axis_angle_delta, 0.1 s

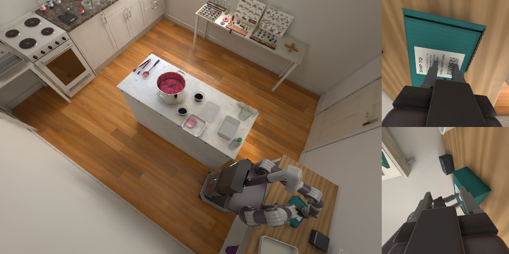R 421 -77 153, 97 3 -24, -24 11 -96, 70. L 537 54 89, 5 -2 -100, -90 43 -5, 36. Base. Camera -472 -309 1635, -11 39 -91, 90 44 8

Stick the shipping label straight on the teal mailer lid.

right position: 0.0 0.0 0.0; rotation: 0.01 0.16 -0.99 0.5
left position: 0.8 1.9 4.0; rotation: -0.73 -0.68 0.00 0.4; gripper: 4.8
base: 0.0 0.0 0.0
